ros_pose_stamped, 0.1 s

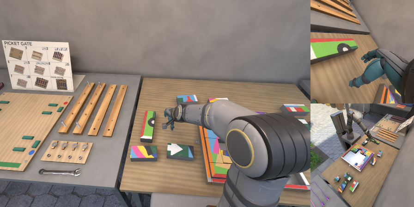R 479 127 81, 4 1 -100, 94 33 4, 69, tips 13 -2 104, 18 80 105, 3 80 105. Base. Camera 20 164 670, 70 5 -71, 7 -100 0
pose: {position: {x: 0.4787, y: 0.1270, z: 0.0807}, orientation: {x: 0.577, y: 0.817, z: 0.016, w: 0.011}}
gripper: {position: 0.0693}
thumb: {thumb_x: 0.0125, thumb_y: -0.0016, thumb_z: 0.1045}
index: {index_x: 0.0177, index_y: 0.0802, index_z: 0.1053}
middle: {middle_x: 0.0031, middle_y: 0.0804, middle_z: 0.1054}
base: {forward: 0.0000, left: 0.0000, turn_left: 0.000}

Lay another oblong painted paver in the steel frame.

pose: {position: {x: 0.4581, y: 0.1443, z: 0.0821}, orientation: {x: 0.596, y: 0.803, z: 0.014, w: 0.009}}
gripper: {position: 0.0697}
thumb: {thumb_x: 0.0126, thumb_y: -0.0019, thumb_z: 0.1045}
index: {index_x: 0.0177, index_y: 0.0804, index_z: 0.1053}
middle: {middle_x: 0.0031, middle_y: 0.0806, middle_z: 0.1054}
